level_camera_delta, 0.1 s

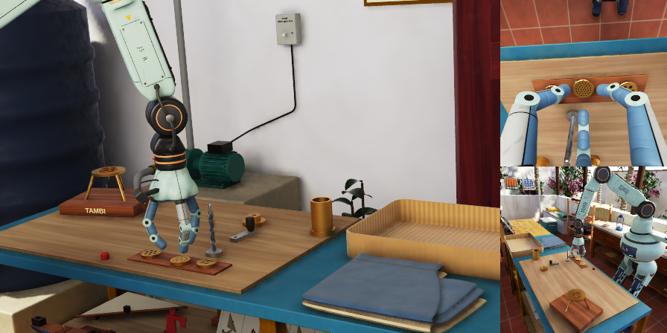R -178 500 1553, 0 100 -1, -38 0 93, 47, tips 0 -31 146, 27 15 146, -27 15 146. Base. Camera 1244, -2 23 97, 100 8 0

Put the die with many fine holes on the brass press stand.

R500512499500500500501t500500500i501500500m500500500 B500500500
